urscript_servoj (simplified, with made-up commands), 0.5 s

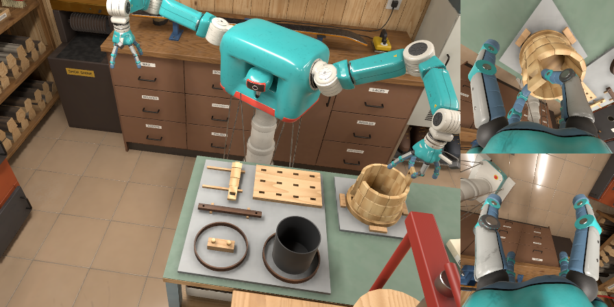R joints 97 85 -73 92 -71 104 -60, 441 -423 291, -1 -1 -100, -1 -100 1, 126, tips 0 -73 123, 72 0 123, 0 72 123, -72 0 123. L joints 56 135 -80 90 -52 77 -4, 189 694 208, 7 -8 -99, 86 50 2, 24, tips 0 17 123, 75 0 121, 0 -20 122, -76 0 122. Torso joints 465. Base. Camera 1257 716 1060, -59 -43 -69, -62 78 5
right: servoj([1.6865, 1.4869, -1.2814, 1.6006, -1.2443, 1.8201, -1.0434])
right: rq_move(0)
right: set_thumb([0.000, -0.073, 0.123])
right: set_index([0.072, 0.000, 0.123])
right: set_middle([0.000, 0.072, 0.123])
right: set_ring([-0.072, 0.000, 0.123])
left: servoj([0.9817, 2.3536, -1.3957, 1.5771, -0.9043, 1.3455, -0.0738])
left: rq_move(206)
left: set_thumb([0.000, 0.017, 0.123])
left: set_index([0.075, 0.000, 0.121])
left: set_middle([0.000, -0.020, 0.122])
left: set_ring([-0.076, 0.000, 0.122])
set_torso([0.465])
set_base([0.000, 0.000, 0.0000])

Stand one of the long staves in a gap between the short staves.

right: servoj([1.6870, 1.4862, -1.2814, 1.6006, -1.2443, 1.8205, -1.0426])
left: servoj([0.9810, 2.3527, -1.4023, 1.5774, -0.9033, 1.3383, -0.0776])
left: rq_move(200)
left: set_thumb([0.000, 0.020, 0.123])
left: set_middle([0.000, -0.022, 0.122])
left: set_ring([-0.077, 0.000, 0.121])
